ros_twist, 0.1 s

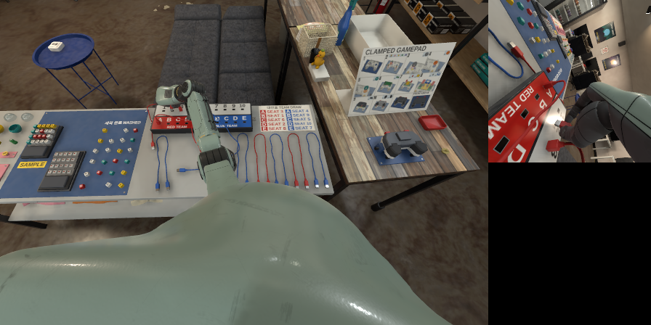R 686 516 76, 46 29 -84, -23 95 20, 2, tips 22 41 149, 21 71 150, 8 54 77, -13 51 69. Base. Camera 93 15 786, 45 10 -88, 23 -97 0

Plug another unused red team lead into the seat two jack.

twist: {linear: {x: 0.010, y: -0.007, z: -0.019}, angular: {x: 0.00, y: 0.00, z: 0.00}}
gripper: {position: 0.000}
thumb: {thumb_x: 0.000, thumb_y: 0.000, thumb_z: 0.000}
index: {index_x: 0.000, index_y: 0.000, index_z: 0.000}
middle: {middle_x: 0.000, middle_y: 0.000, middle_z: 0.000}
ring: {ring_x: 0.000, ring_y: 0.000, ring_z: 0.000}
cmd_vel: {linear: {x: 0.000, y: 0.000}, angular: {z: 0.00}}
